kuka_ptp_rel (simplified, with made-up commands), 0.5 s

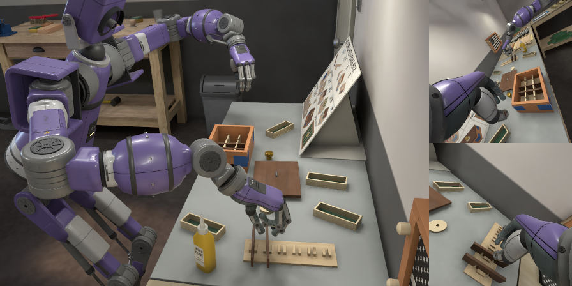R joints 109 64 -85 90 70 -48 25, 619 -332 931, 7 2 -100, 99 12 7, 13, tips 15 33 125, 24 61 125, 6 61 125, -10 40 66. L joints 135 77 -98 109 121 -55 -35, 478 237 1043, 8 -15 -99, -49 86 -17, 22, tips 15 -29 124, 24 -65 125, 6 -66 125, -10 -40 66. Torso joints 399. Base. Camera 688 -1031 1507, -22 86 -46, 98 21 -6

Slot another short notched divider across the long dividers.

R: PTP_REL {A1 0.08, A2 0.00, A3 -3.95, A4 0.10, A5 -1.47, A6 3.73, A7 2.06}
R: GRIP(13.6)
L: PTP_REL {A1 0.31, A2 0.05, A3 0.21, A4 0.02, A5 0.05, A6 -0.29, A7 0.17}
L: GRIP(22.0)
SET_torso({t1 -2.0})
